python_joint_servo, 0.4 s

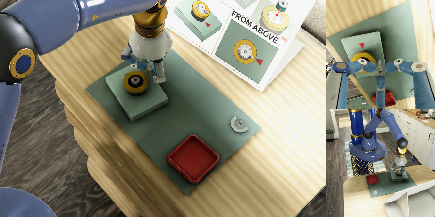R joints -3 39 -14 82 11 60 59, 591 -56 81, 0 0 -100, 31 -95 0, 19, tips 0 -18 132, 15 8 131, -15 9 131. Torso joints 485. Base. Camera 84 -344 933, 44 22 -87, 45 -89 0
arm.servo_j([-0.054, 0.683, -0.246, 1.439, 0.185, 1.041, 1.027])
arm.gripper.move(0.019)
arm.move_thumb(0.000, -0.018, 0.132)
arm.move_index(0.015, 0.008, 0.131)
arm.move_middle(-0.015, 0.009, 0.131)
torso.move(0.485)
base.move(0.000, 0.000, 0.000)

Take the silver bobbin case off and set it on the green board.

arm.servo_j([-0.002, 0.919, -0.311, 1.173, 0.286, 1.088, 1.316])
arm.gripper.move(0.004)
arm.move_thumb(0.000, -0.005, 0.123)
arm.move_index(-0.003, -0.002, 0.117)
arm.move_middle(0.003, -0.001, 0.117)
